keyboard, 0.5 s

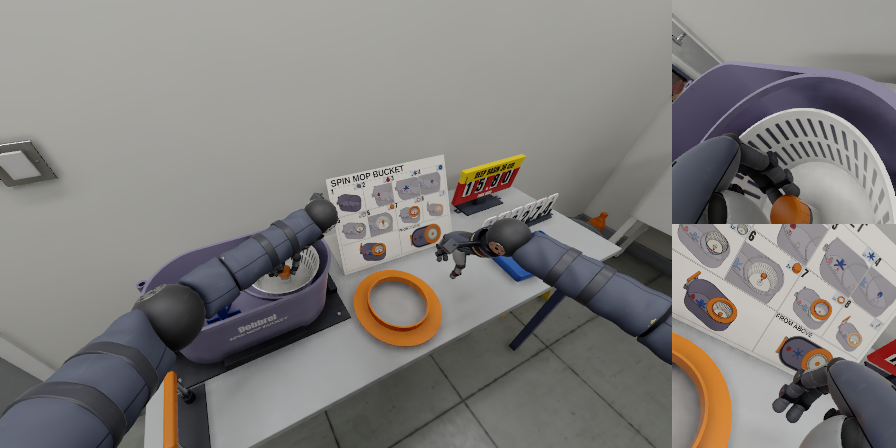R 294 548 478, 0 100 0, -16 0 99, 43, tips 15 17 124, 24 76 126, 6 75 125, -10 40 65, -21 39 59. L -135 551 464, 0 100 0, 100 0 -6, 26, tips 15 -24 124, 24 -65 126, 7 -66 125, -10 -40 66, -21 -39 59. Base. Camera 673, 0 65 76, 100 0 0

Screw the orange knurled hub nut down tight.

L> w1 e40 x17 thumb 0 -4 0 index 0 3 -1 middle 0 3 -1 ring 0 0 -4 little 1 -1 -5
